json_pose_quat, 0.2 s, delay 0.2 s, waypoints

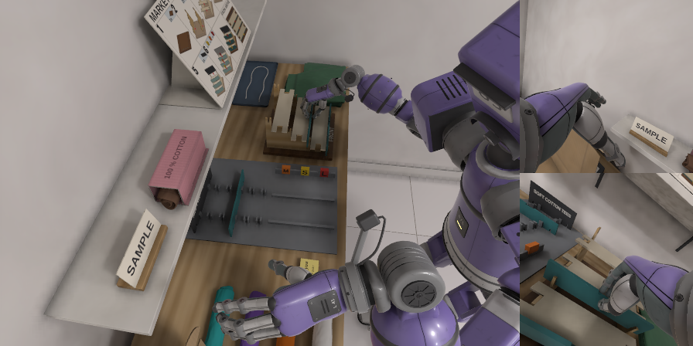R 298 -610 112, 15 -2 -99, 96 -23 15, 12, tips 15 32 124, 23 59 125, 6 59 125, -10 43 56. L 551 206 518, 70 -46 -55, -68 -66 -31, 96, tips 15 12 123, 21 -106 124, 4 -106 125, -13 -107 122. Base. Camera 525 405 1026, -1 -63 -77, -100 7 -5
{"right": {"position": [0.298, -0.610, 0.112], "rotation": [0.057, 0.783, 0.617, 0.052], "gripper": 0.012, "thumb": [0.015, 0.032, 0.124], "index": [0.023, 0.059, 0.125], "middle": [0.006, 0.059, 0.125], "ring": [-0.010, 0.043, 0.056]}, "left": {"position": [0.551, 0.206, 0.518], "rotation": [0.047, 0.780, -0.408, 0.472], "gripper": 0.096, "thumb": [0.015, 0.012, 0.123], "index": [0.021, -0.106, 0.124], "middle": [0.004, -0.106, 0.125], "ring": [-0.013, -0.107, 0.122]}, "base": [0.000, 0.000, 0.000]}

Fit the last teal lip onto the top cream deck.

{"right": {"position": [0.320, -0.582, 0.152], "gripper": 0.028, "thumb": [0.015, 0.025, 0.124], "index": [0.024, 0.068, 0.125], "middle": [0.006, 0.067, 0.125], "ring": [-0.010, 0.041, 0.065]}, "left": {"position": [0.551, 0.207, 0.517], "rotation": [0.046, 0.781, -0.408, 0.471]}}
